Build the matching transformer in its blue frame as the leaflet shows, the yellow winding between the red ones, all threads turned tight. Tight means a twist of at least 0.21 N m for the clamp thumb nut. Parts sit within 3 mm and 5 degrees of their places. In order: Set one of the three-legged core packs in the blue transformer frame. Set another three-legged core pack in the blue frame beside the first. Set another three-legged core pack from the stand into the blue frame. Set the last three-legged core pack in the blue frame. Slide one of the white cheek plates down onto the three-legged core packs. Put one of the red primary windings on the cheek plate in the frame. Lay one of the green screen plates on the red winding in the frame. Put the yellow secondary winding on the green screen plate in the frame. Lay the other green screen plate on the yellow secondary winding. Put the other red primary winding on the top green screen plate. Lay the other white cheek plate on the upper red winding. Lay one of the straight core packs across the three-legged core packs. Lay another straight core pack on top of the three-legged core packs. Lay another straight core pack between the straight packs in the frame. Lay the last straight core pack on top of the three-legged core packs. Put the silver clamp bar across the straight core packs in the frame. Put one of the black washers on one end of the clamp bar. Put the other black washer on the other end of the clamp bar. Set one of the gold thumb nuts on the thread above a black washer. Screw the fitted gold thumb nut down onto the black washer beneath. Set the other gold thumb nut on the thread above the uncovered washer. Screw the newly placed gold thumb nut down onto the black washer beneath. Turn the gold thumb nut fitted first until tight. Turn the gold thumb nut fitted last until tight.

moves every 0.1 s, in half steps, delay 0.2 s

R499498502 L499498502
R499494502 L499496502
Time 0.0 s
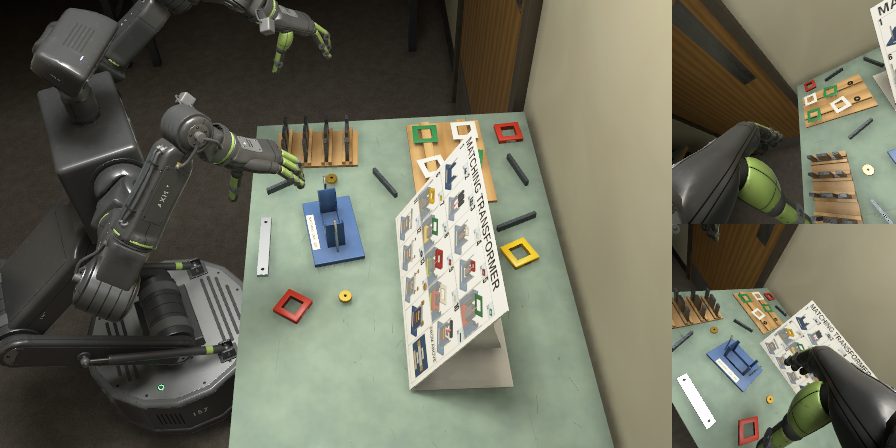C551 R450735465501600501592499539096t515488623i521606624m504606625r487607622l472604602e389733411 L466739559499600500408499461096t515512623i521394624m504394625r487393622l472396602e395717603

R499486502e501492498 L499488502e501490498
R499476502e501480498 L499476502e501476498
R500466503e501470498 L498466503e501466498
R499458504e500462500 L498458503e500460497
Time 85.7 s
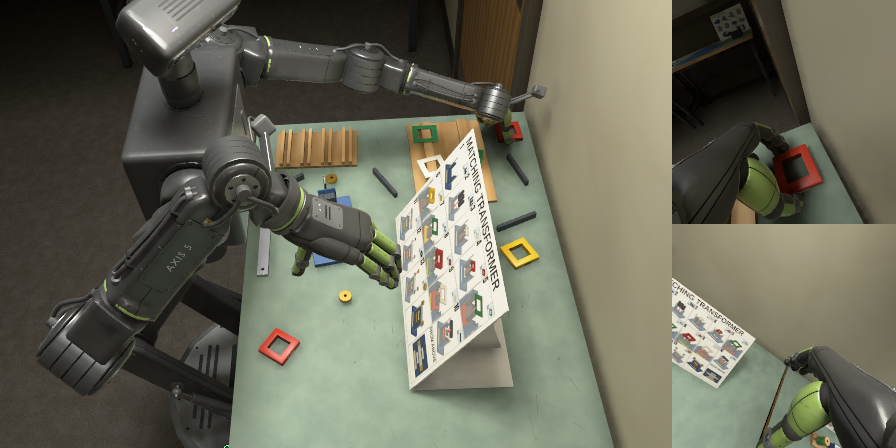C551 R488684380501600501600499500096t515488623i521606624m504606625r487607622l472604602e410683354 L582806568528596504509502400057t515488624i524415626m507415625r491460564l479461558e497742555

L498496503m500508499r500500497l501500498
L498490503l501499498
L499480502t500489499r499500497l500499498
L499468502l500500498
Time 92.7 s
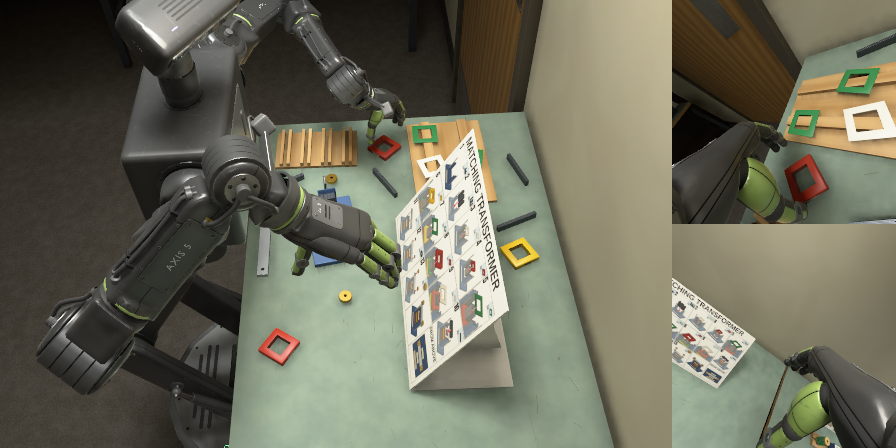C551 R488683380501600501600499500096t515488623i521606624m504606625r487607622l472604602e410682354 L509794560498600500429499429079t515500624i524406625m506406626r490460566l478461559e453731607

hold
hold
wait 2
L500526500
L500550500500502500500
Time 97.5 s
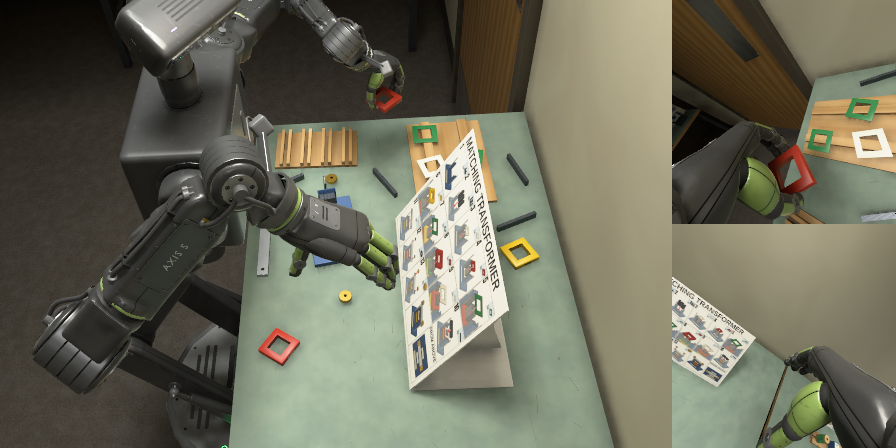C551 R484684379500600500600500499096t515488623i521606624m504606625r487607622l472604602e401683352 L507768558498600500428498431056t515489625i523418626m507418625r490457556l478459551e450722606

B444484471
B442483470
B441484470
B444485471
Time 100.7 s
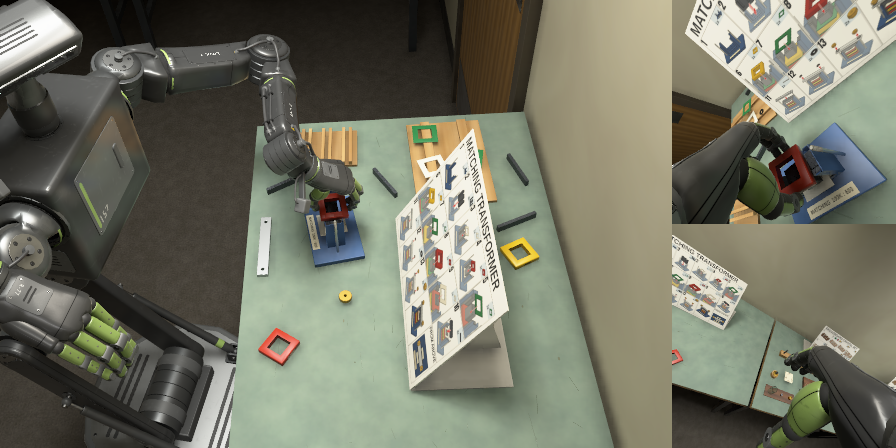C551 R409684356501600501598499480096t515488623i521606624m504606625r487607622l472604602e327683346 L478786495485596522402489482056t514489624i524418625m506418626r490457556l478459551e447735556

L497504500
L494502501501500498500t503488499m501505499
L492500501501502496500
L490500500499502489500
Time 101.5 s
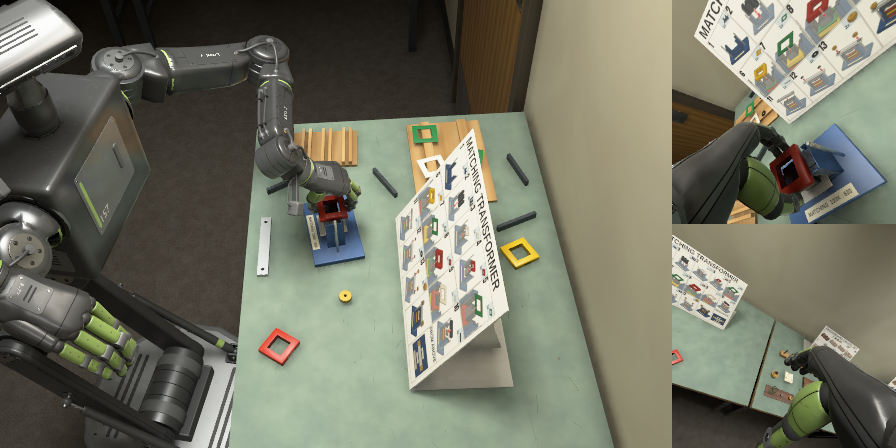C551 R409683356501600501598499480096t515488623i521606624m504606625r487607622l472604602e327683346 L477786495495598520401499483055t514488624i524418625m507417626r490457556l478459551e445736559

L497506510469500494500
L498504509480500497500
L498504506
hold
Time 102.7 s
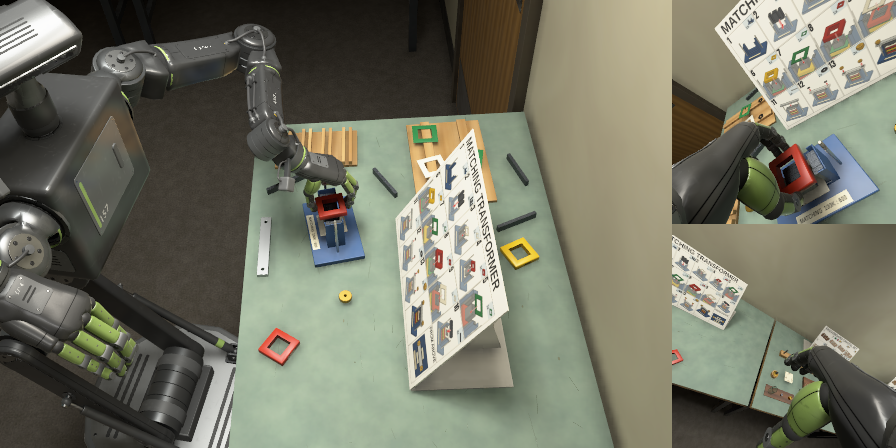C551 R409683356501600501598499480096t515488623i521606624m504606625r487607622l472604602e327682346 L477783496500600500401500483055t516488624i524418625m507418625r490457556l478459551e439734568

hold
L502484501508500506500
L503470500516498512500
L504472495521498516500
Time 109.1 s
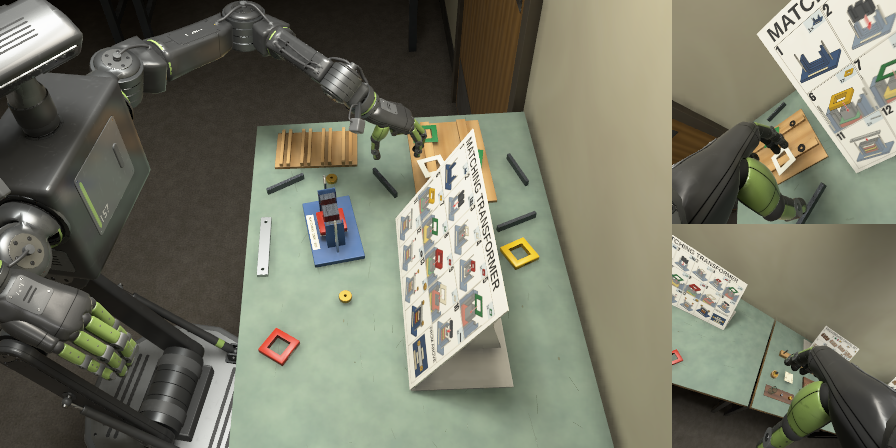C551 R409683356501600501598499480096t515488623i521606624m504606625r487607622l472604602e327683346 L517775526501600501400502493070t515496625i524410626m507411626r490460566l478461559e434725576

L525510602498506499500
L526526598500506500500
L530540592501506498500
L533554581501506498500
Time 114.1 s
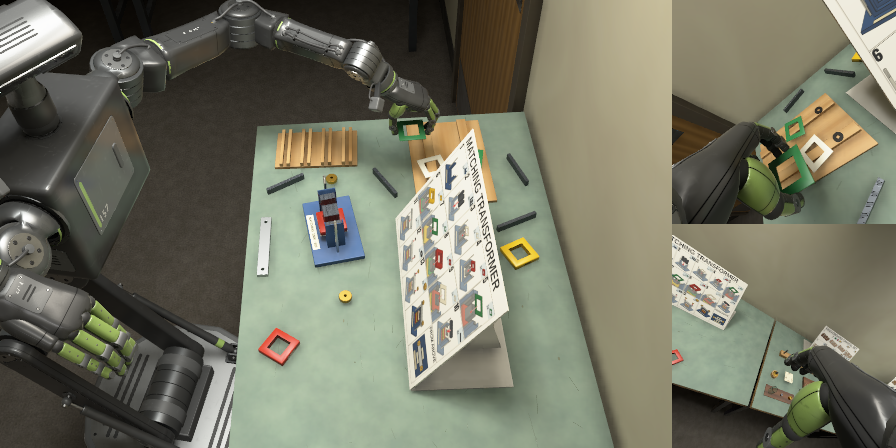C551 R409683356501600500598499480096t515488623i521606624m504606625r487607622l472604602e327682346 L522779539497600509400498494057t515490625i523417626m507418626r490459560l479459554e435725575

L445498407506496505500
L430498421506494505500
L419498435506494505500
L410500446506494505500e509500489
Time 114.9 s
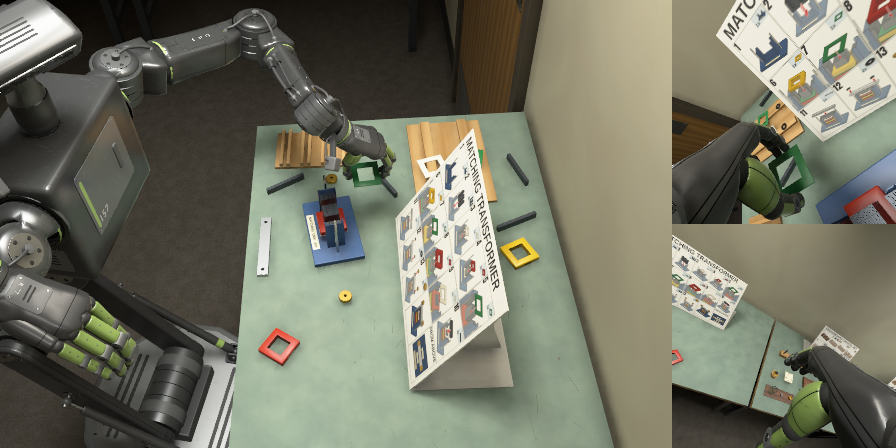C551 R408683356501600500598499480096t515488623i521606624m504606625r487607622l472604602e327682346 L492779508491598519401493486057t515490625i523417626m507418626r490459560l479459554e442727567

L429528438506496505500
L458520460
hold
L499500502499500502500
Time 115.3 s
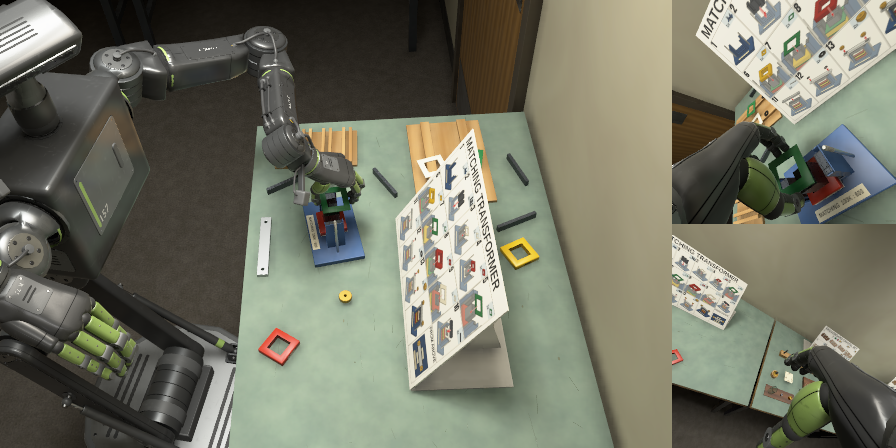C551 R409684356501600501598499480096t515488623i521606624m504606625r487607622l472604602e327682346 L477784496488597522402492483057t515490625i523417626m507418626r490459560l479459554e447732557

L499498504
hold
L499506502500502500500
L499516502t499495500i501501500
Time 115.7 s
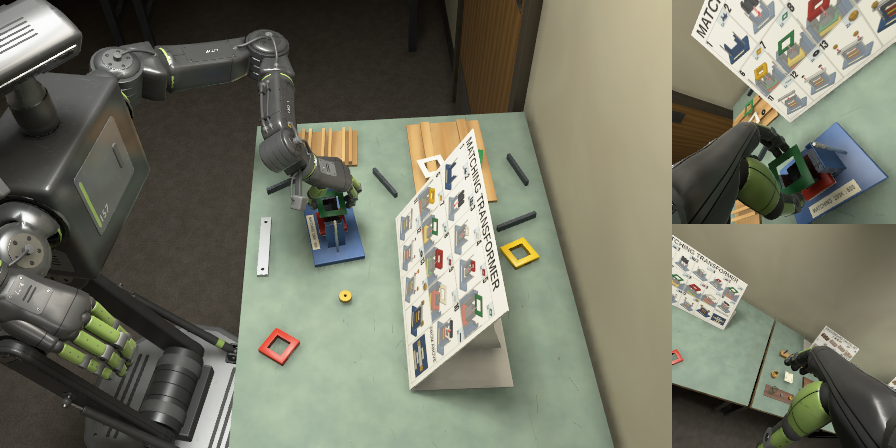C551 R409683356501600500598499480096t515488623i521606624m504606625r487607622l472604602e327682346 L477784496487597522402491483057t515490625i523417626m507418626r490459560l479459554e446732557

L499516502
L500508500
L498504499
L498502499
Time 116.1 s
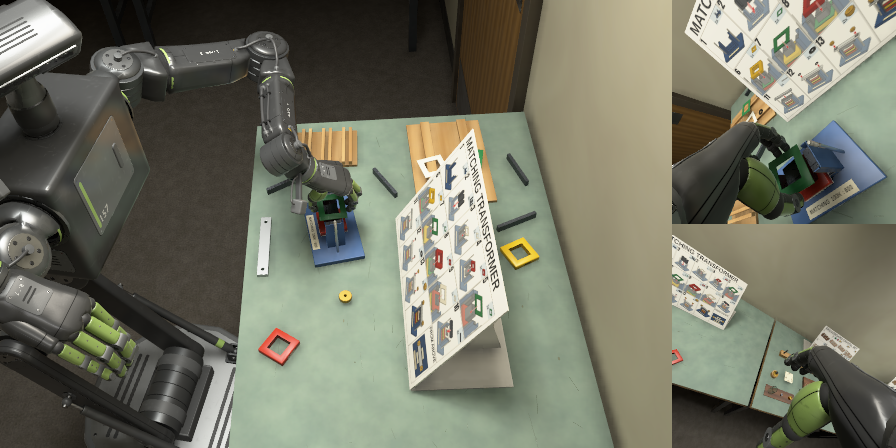C551 R409684356501600501598499480096t515488623i521606624m504606625r487607622l472604602e327682346 L477787496487597522402491483057t515489625i524417626m507418626r490459560l479459554e446734557

L500502500
L499502502e502494501
L493502502
L489500501499502494500
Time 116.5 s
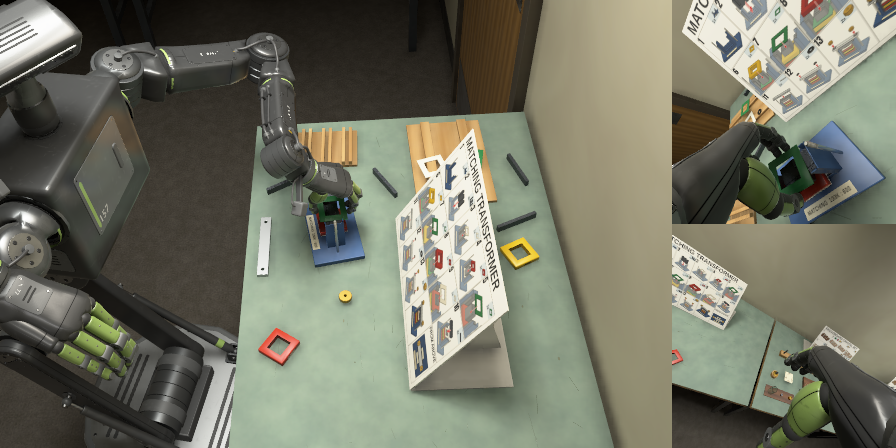C551 R408683356501600501598499480096t515488623i521606624m504606625r487607622l472604602e327683346 L477788496487597522402491483057t514489625i524417626m507418626r490459560l479459554e446734557

L489500501498502486500t501495500i499502500
L492500504495502481500
L495500509488502486500
L497500510483500492500
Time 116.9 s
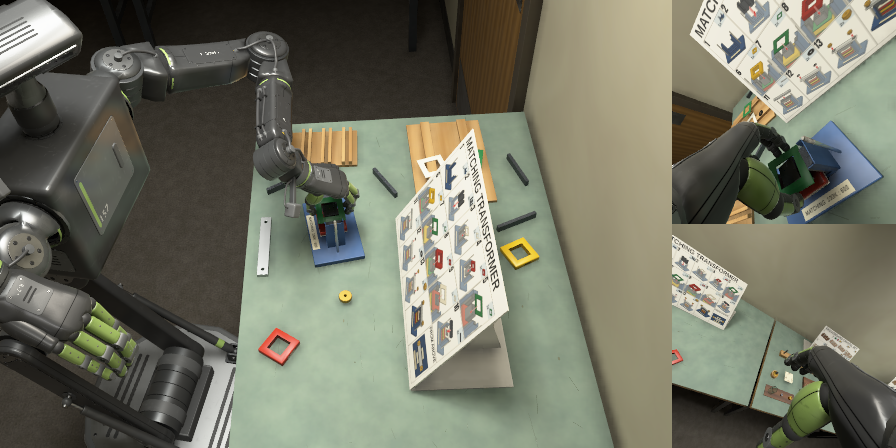C551 R409684356501600501598499480096t515488623i521606624m504606625r487607622l472604602e327683346 L476788495496598520401499485057t515489625i524417626m507418626r490459560l479459554e445734558

L497504510474500495500
L498506509469500494500
L500504507478500496500
hold
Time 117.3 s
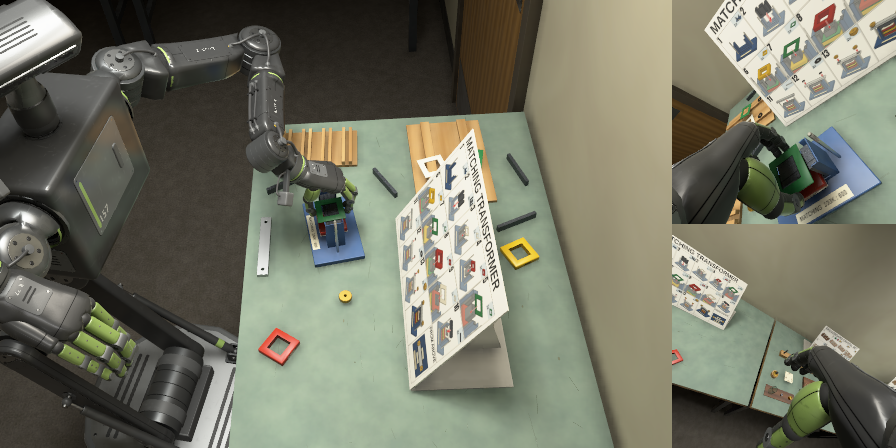C551 R408683356501600501598499480096t515488623i521606624m504606625r487607622l472604602e327683346 L476790496501600503401501485057t515489625i524417626m507418626r490459560l479459554e439735567

hold
hold
L500502500504498501500
L498508499506498502500
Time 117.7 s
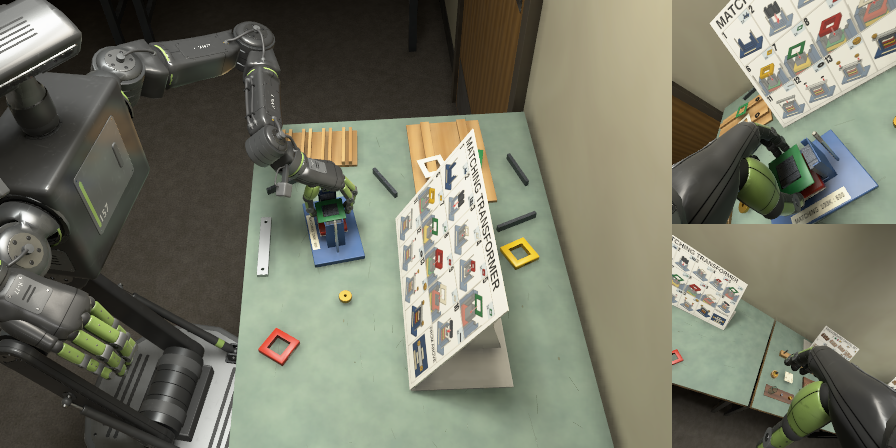C551 R408683356501600501598499480096t515488623i521606624m504606625r487607622l472604602e327683346 L476790496502600500401502485057t515489625i524417626m507418626r490459560l479459554e438735569

L498520499506500502500
L499530502
L499528502
L499518502t501496500i500501500m499502500
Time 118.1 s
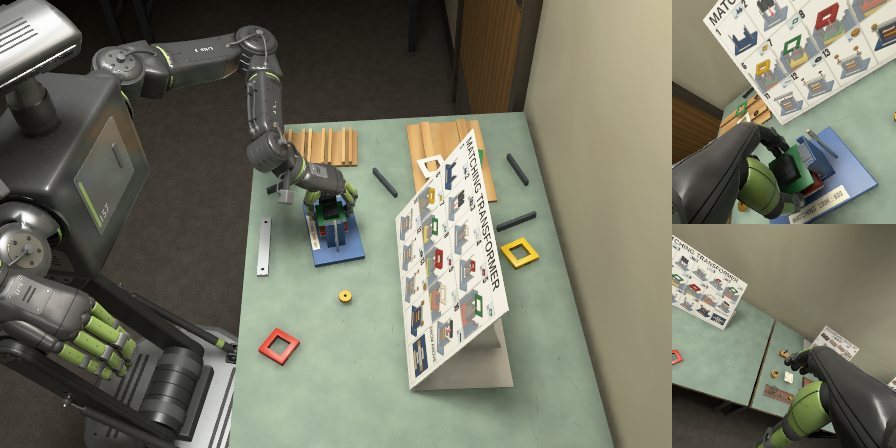C551 R408683356501600501598499480096t515488623i521606624m504606625r487607622l472604602e327682346 L476794496500600504401501484057t515489625i524417626m507418626r490459560l479459554e439737566

L499508502t500499500m500501500
Lt500501500i500499500m500499500
Lt500503500i500497500m501497500
Lt500503500i500496500m500496500
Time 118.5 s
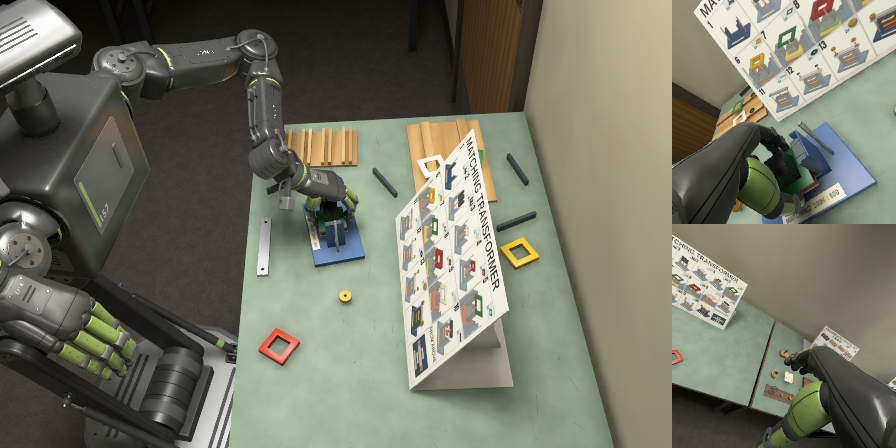C551 R408683356501600501598499480096t515488623i521606624m504606625r487607622l472604602e327682346 L476797496500600503401501484058t515490625i524417626m506417626r490459560l479459554e438738566

hold
L499496502m500498500r500500502l500500502
L499488502r500500503
L499476502r500500503e506484502
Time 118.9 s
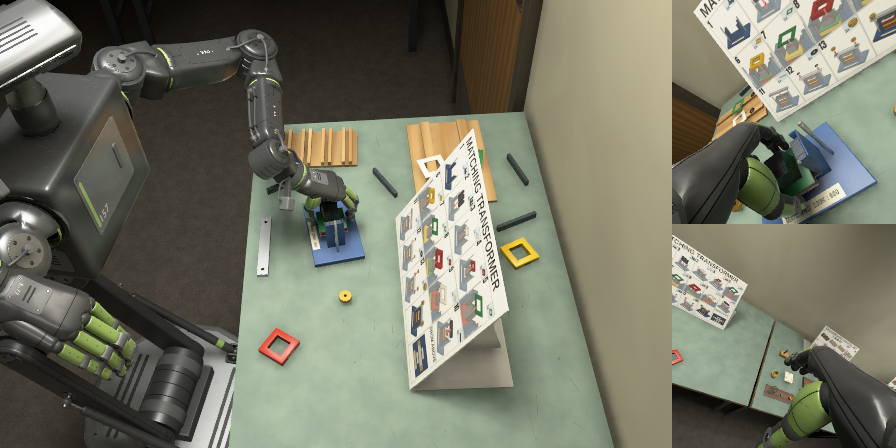C551 R408683356501600501598499480096t515488623i521606624m504606625r487607622l472604602e327682346 L476797496500600503401501484064t515493625i524413626m507413626r490459560l479459555e438738566

L499460502l500500502
L499446502r500500502
L499440502r500500502
L500436500t500507500i500493500m500493500l500501501
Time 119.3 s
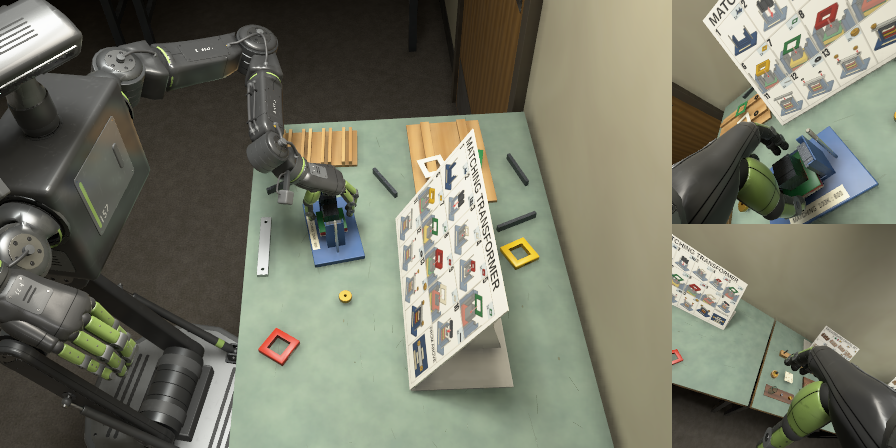C551 R408683356501600501598499480096t515488623i521606624m504606625r487607622l472604602e327682346 L476789496500600503401501484065t515493625i524413626m507413626r490459564l478460557e439735567

L501426498498500499500r500500502
L501412496e513458500
L500406493496502499500l501500501
L502406491496504499500l501500501
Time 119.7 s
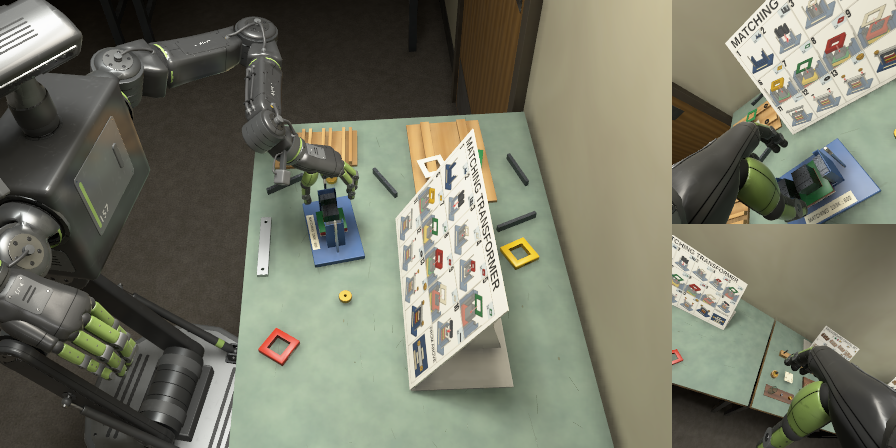C551 R408683356501600501598499480096t515488623i521606624m504606625r487607622l472604602e327682346 L477773496501600502401502484077t515499625i524407626m507407626r490459566l478460558e441728567

L500408493496504499500
L500406493496504499500
L500406493496504499500
Re500500500 L499408494e510452490
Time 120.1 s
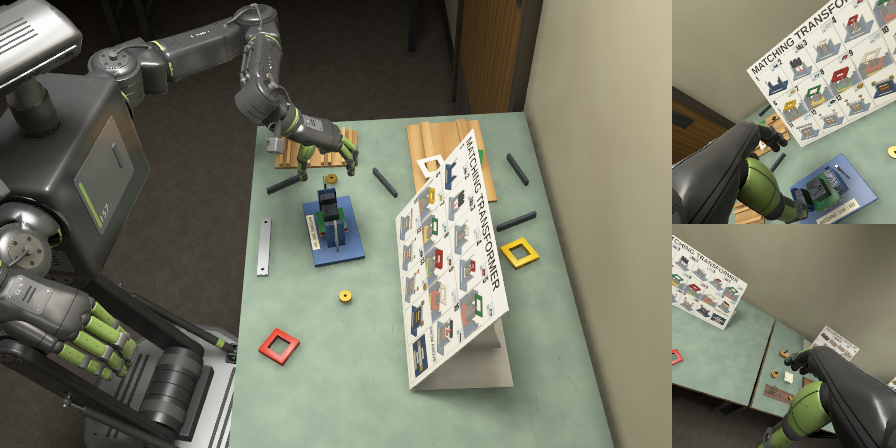C551 R408683356501600501598499480096t515488623i521606624m504606625r487607622l472604602e327683346 L477753493502600499401502487079t515500625i524406626m507406626r490459566l479461559e444720566

L501408496496502499500e504436495
L502408494496504499500e498426499
L500406493496504499500e495424496
L498412493e495428491
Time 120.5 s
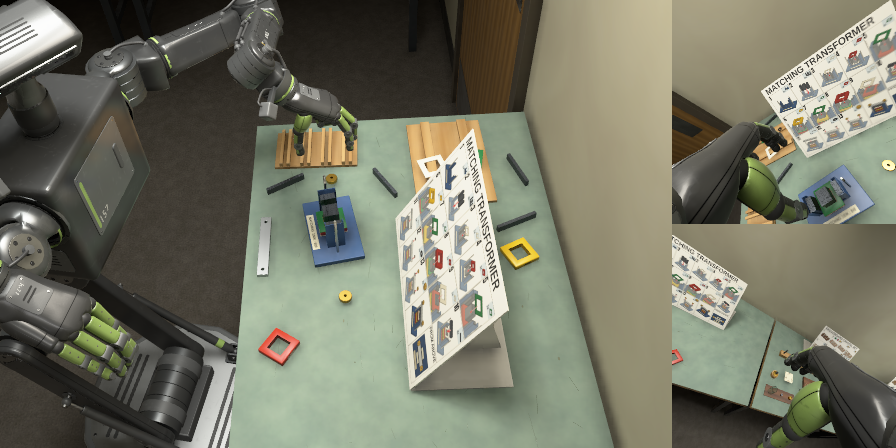C551 R409683356501600501598499480096t515488623i521606624m504606625r487607622l472604602e327682346 L478734492503600496401502489079t515500625i524406626m507406626r490459566l479461559e445707564

L500444497e495454494
Le497484500
hold
hold
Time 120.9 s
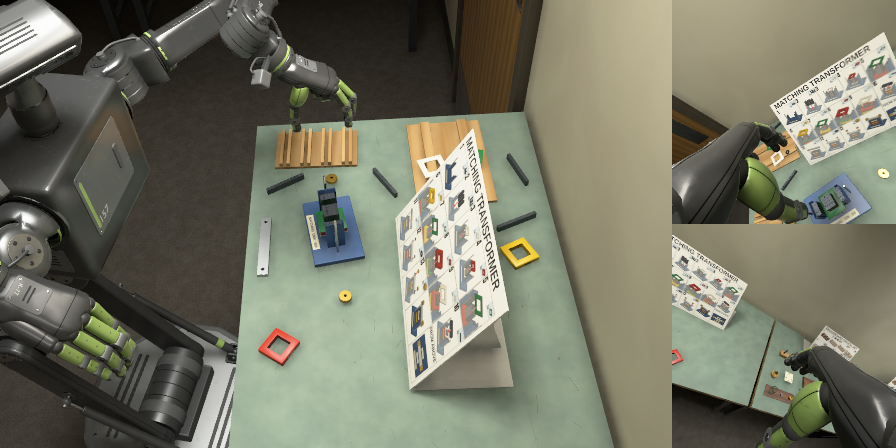C551 R408684356501600501598499480096t515488623i521606624m504606625r487607622l472604602e327683346 L478722490503600495401502490079t515500625i524406626m507406626r490459566l479461559e444697563

L498500503
hold
B503501498
L499498502 B511506493
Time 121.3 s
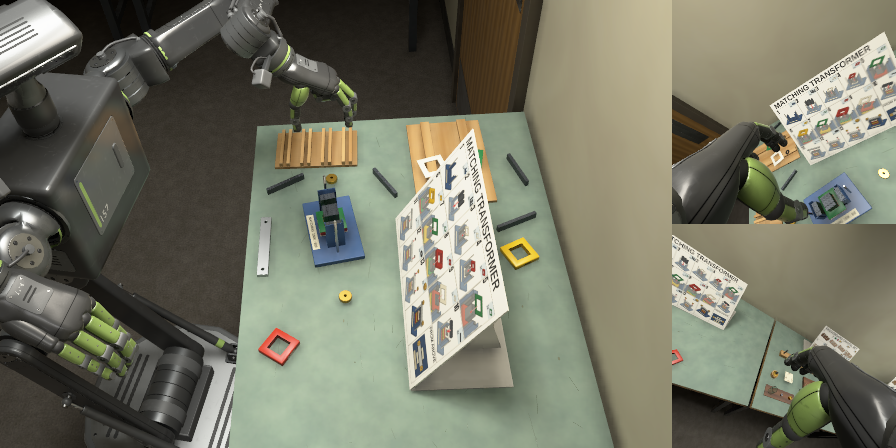C551 R409683356501600501598499480096t515488623i521606624m504606625r487607622l472604602e327683346 L478722490503600495401502490079t515500625i524406626m507406626r490459566l479461559e444697563

B522512487
B534518480
L517506508499500502500 B543523474
B551527470
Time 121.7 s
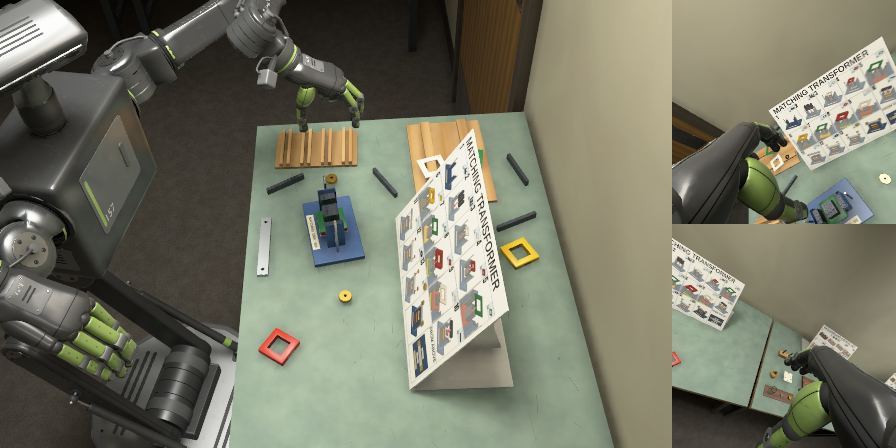C551 R412683357502600501597499477096t515488623i521606624m504606625r487607622l472604602e332682350 L486721488503600495400503493079t515500625i524406626m507406626r490459566l479461559e456697563

B555529467
B556529466
B554527467
B549525471
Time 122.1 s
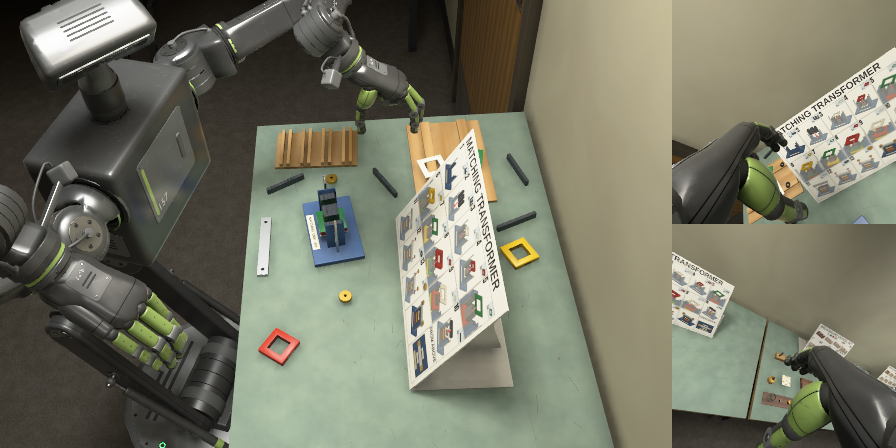C551 R428683359501600500595499467096t515488623i521606624m504606625r487607622l472604602e346683359 L515722483502600494400502503079t515500625i524406626m507406626r490459566l479461559e490697560

B542522475
L492496501 B533517480
B522512486
B510506494
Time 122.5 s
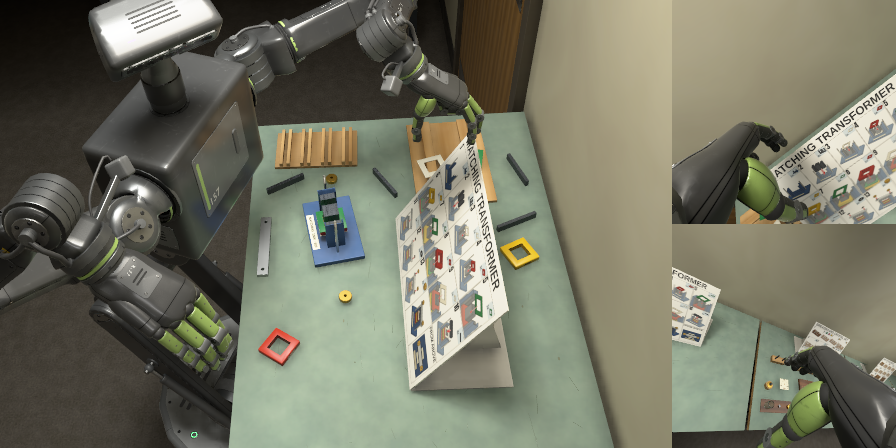C551 R440683359501600500592500460096t515488623i521606624m504606625r487607622l472604602e357683366 L536722476501600494401502511079t515500625i524406626m507406626r490459566l479461559e516697555

hold
hold
hold
hold
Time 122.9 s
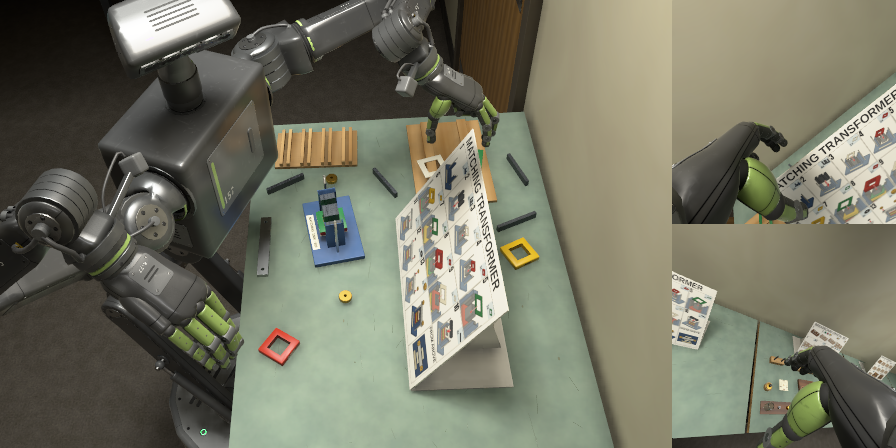C551 R440683360501600500591499459096t515488623i521606624m504606625r487607622l472604602e359683367 L537722476502600494401502512079t515500625i524406626m507406626r490459566l479460559e520697554

hold
hold
hold
hold
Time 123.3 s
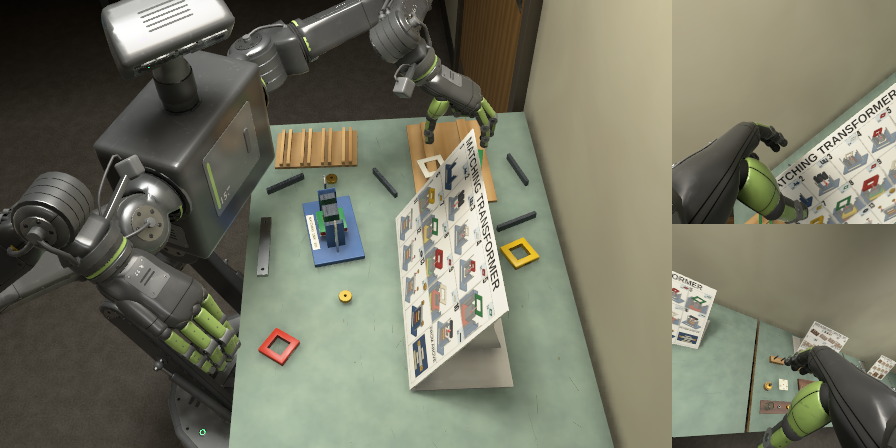C551 R441684359501600500591499459096t515488623i521606624m504606625r487607622l472604602e359682367 L538722475501600494401502512079t515500625i524406626m507406626r490459566l479460559e520697554

hold
L479500504497510500500
L468506506494522501500
L492508507493530502500
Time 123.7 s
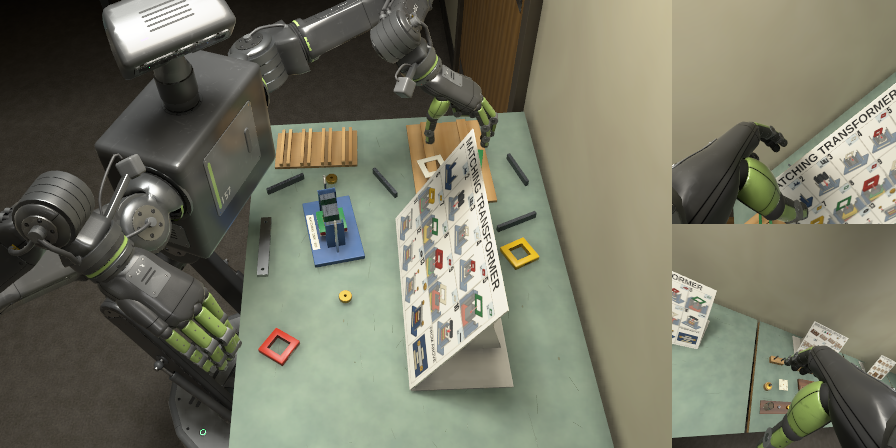C551 R441683359501600500591499459096t515488623i521606624m504606625r487607622l472604602e359683367 L536722475501600494401502514079t515500625i524406626m507406626r490459566l479460559e520698555

L531506506492534504500
L551506506492534504500
L555506504492534504500
L553508503494534505500
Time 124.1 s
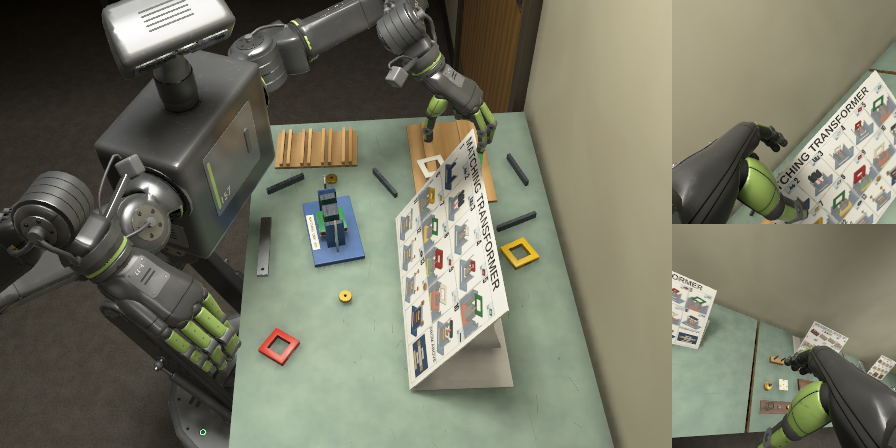C551 R441683359501600500591499459096t515488623i521606624m504606625r487607622l472604602e359683367 L540724476497599489407501537079t515500625i524406626m507406626r490459566l479460559e517703563

L552508502494534505500
L549512502492534504500
L548518504492534504500
L546524503494534505500
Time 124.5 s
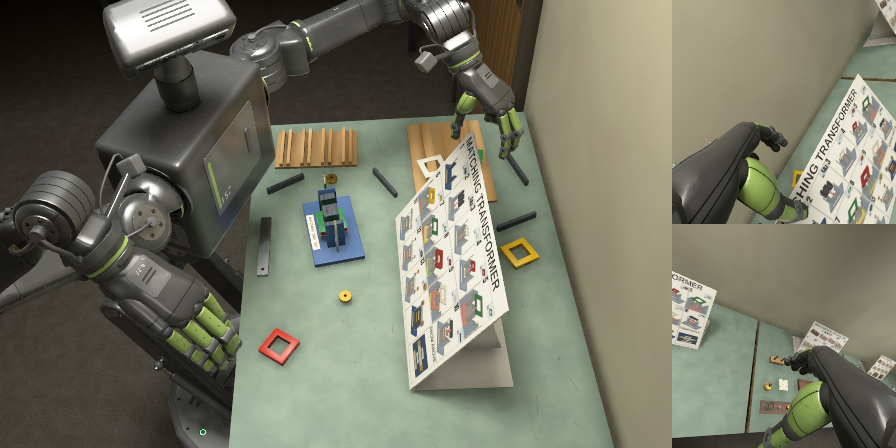C551 R441683359501600500591499459096t515488623i521606624m504606625r487607622l472604602e359683367 L551727475489598485420500559079t515500625i524406626m507406626r490459566l479460559e516708565

L544528501495534506500
L540532500495534506500
L536536500496534505500
L532540502496534505500e512518474
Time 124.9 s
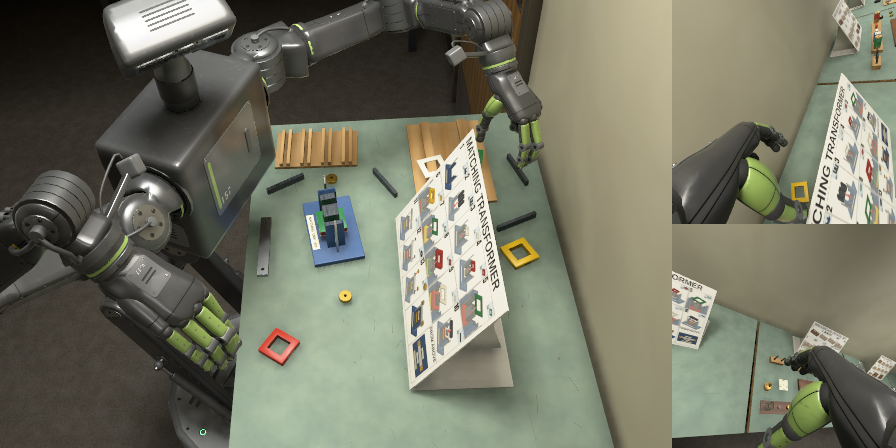C551 R441683359501600500591499459096t515488623i521606624m504606625r487607622l472604602e359683367 L560733476480597485437499578079t515500625i524406626m507406626r490459566l479460559e518713562

L527546501496532505500e512518471
L527566501498520503500e509524479
L527588501
L523598503
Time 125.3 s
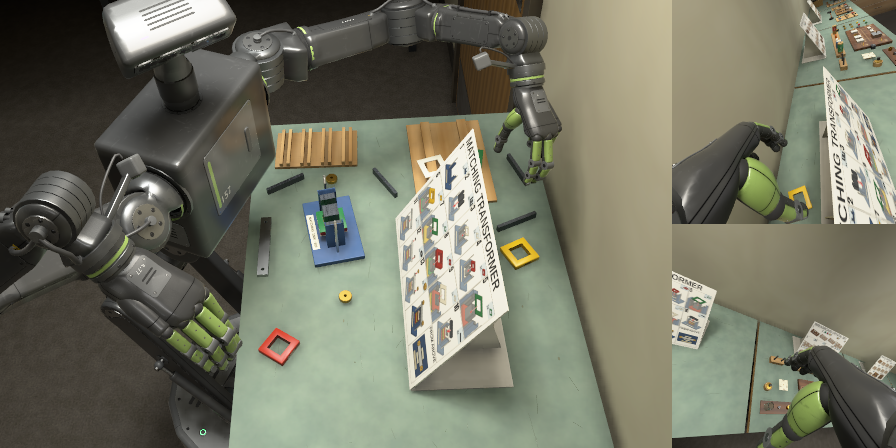C551 R441683359501600500591499459096t515488623i521606624m504606625r487607622l472604602e359682367 L567744475473596488455499589079t515500625i524406626m507406626r490459566l479460559e521717556

L522594501
L522600501
L522602501
L522600501
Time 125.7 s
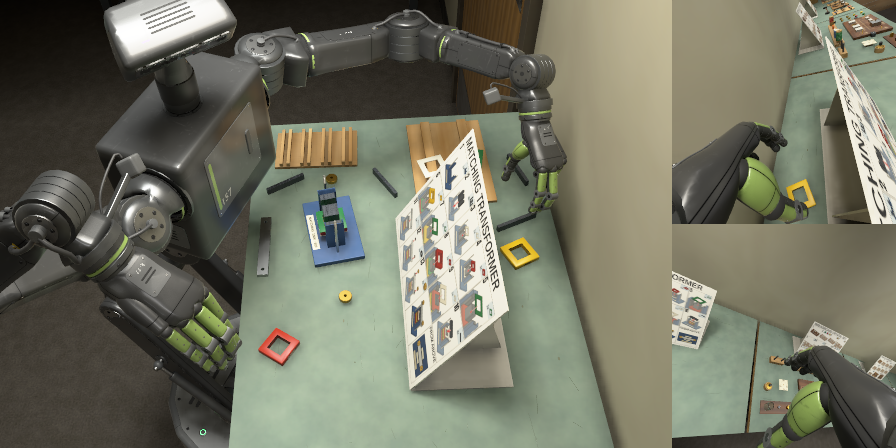C551 R441683359501600500591499459096t515488623i521606624m504606625r487607622l472604602e359683367 L572765475473595488455499589079t515500625i524406626m507406626r490459566l479460559e521726554

L520598500e499538472
L520598500e502534464
L520592500
L512560501
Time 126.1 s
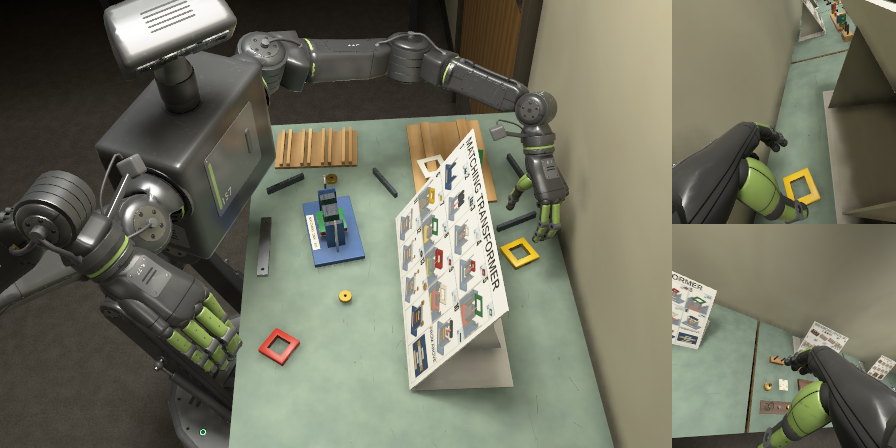C551 R441683359501600500591499459096t515488623i521606624m504606625r487607622l472604602e359682367 L576787475473595488455499589079t515500625i524406626m507406626r490459566l479460559e521735548

hold
hold
hold
hold
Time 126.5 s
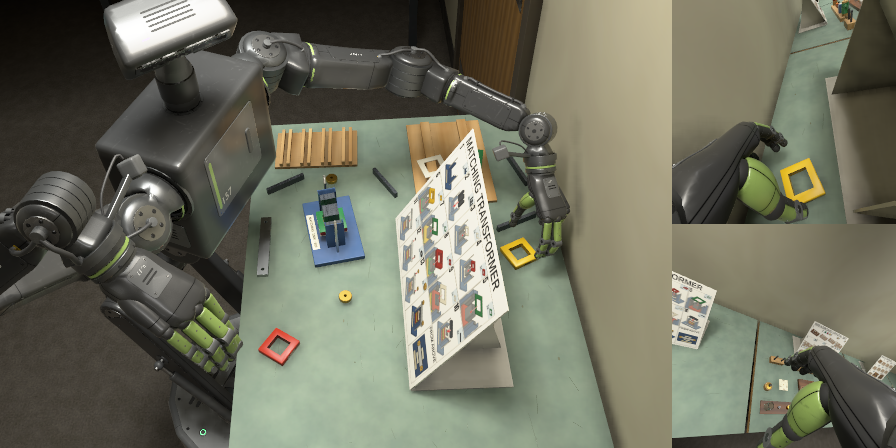C551 R441683359501600500591499459096t515488623i521606624m504606625r487607622l472604602e359683367 L578795475473596488455499589079t515500625i524406626m507406626r490459566l479460559e521738545

hold
L494520501502504494500
L492542501506508489500
L488546499507506485500
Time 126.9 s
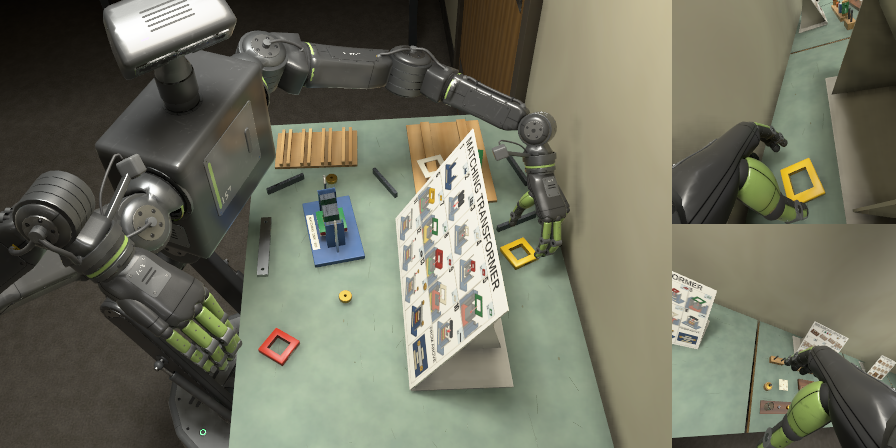C551 R441683359501600500591499459096t515488623i521606624m504606625r487607622l472604602e359683367 L578796475475596489456499590079t515500625i524406626m507406626r490459566l479460559e520739545

L490536497508502483500
L491528498505500486500
L494518501505500491500
L496508502
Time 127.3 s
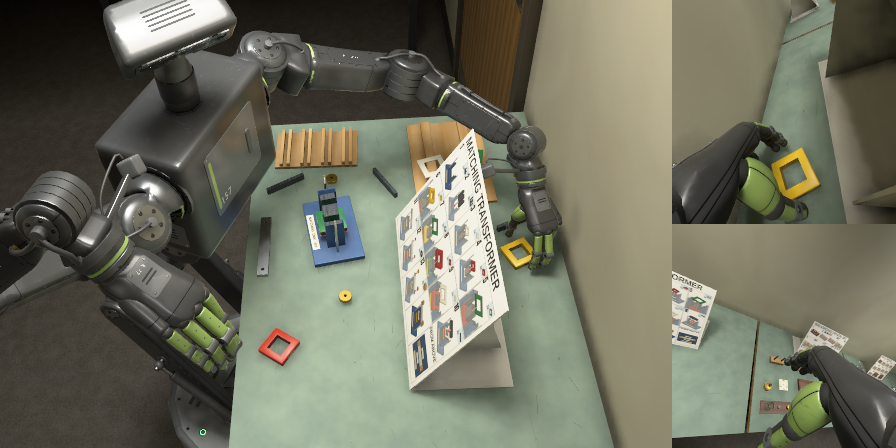C551 R441683359501600500591499459096t515488623i521606624m504606625r487607622l472604602e359683367 L576805475485599494459499591079t515500625i524406626m507406626r490459566l479460559e519742546

L499500502
hold
Lt500496500i500505500m499506500
Lt500490500i500511500m499512500
Lt500490500
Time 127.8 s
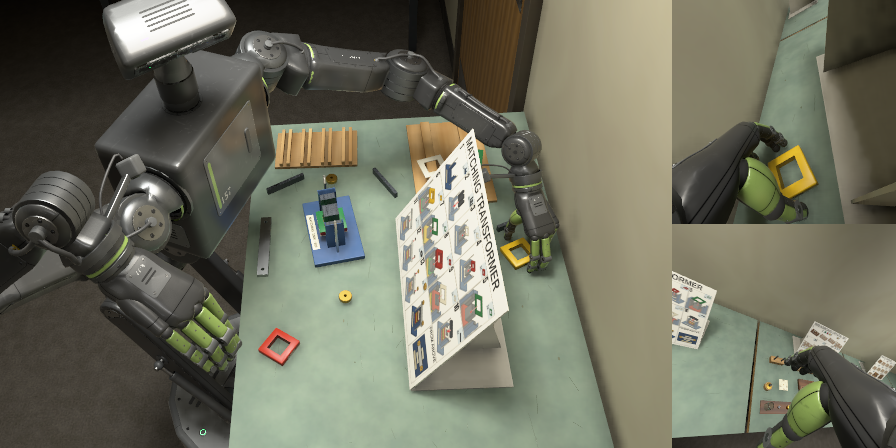C551 R441683359501600500591499459096t515488623i521606624m504606625r487607622l472604602e359683367 L576806475487599495459499591077t515499625i524407626m507407626r490459566l479460559e519742547

Lt500490500i500510500m500512500
Lt500492500i500504500m500505500
Lt500504500i500500499m500501500
Lt500498500i500501500m500502500r500501499
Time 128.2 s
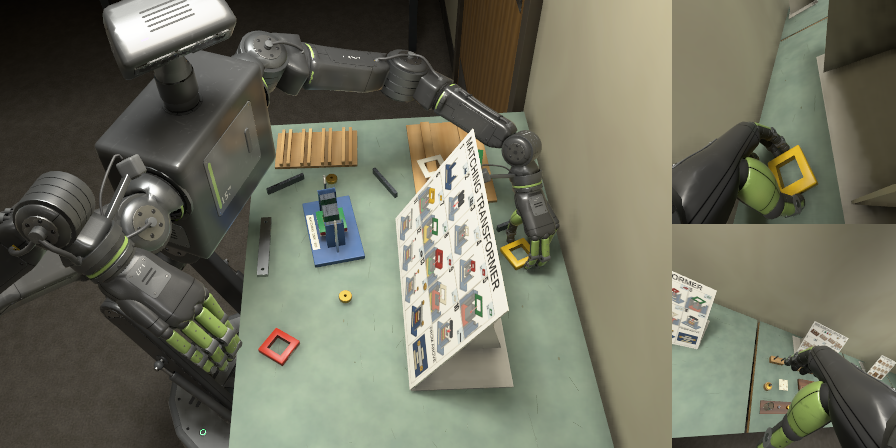C551 R441683359501600500591499459096t515488623i521606624m504606625r487607622l472604602e359683367 L576806475487599495459499591059t515492625i524418625m506418626r490459566l479460559e519742547

Lt500493499i500503499m500504499r500500497l500500498
Lt500489499i499505500m500506499
Lr500500497l501500497
L499498502t501489499i499507500m500508499r500500497
L500494503499500502500l501500498
L502486504498500503500r500500497l500500498
L503476502497500508500t500488499r500500497l500500498
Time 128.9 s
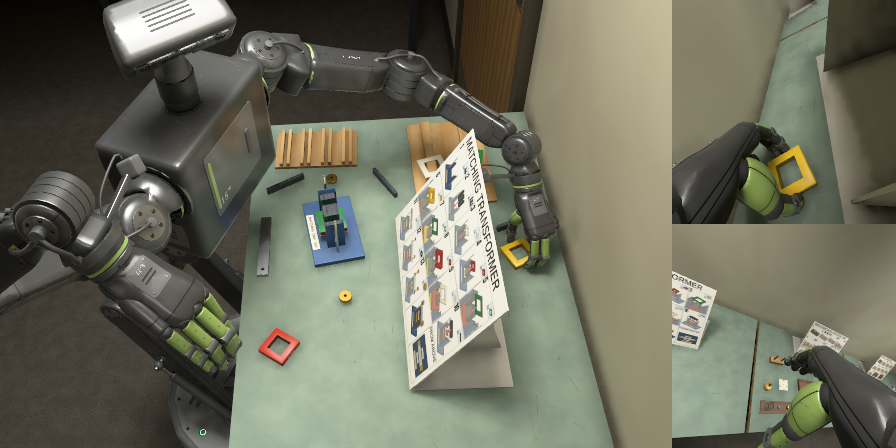C551 R441683359501600500591499459096t515488623i521606624m504606625r487607622l472604602e359683367 L576806475486599495459499591056t515490624i523419625m506420625r490460562l479460556e519742547

L506466502494500511500
L509452505492500517500r500499497l500499498
L509446505491500518500
L506460502493500512500
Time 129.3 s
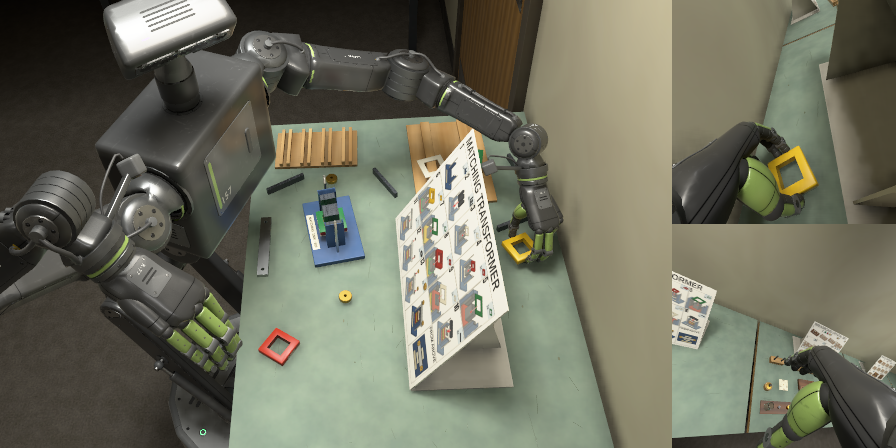C551 R441683359501600500591499459096t515488623i521606624m504606625r487607622l472604602e359683367 L577800476478597491458499591055t515490624i523420625m506420625r491460559l479460554e520740545

L500486503i500506499r499499498l500499498
hold
hold
Lr500498499
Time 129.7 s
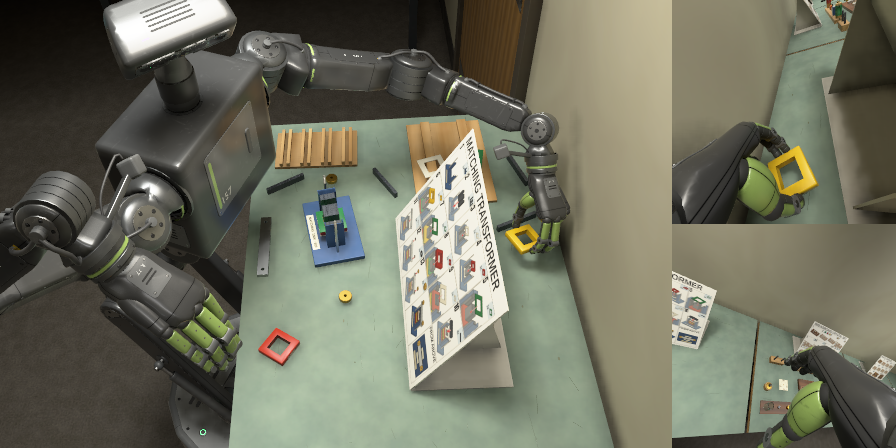C551 R441683359501600500591499459096t515488623i521606624m504606625r487607622l472604602e359683367 L578795476473595488459499591055t515490624i524420625m506420625r490458556l478459551e521739543

hold
L499500504
hold
L499498504
hold
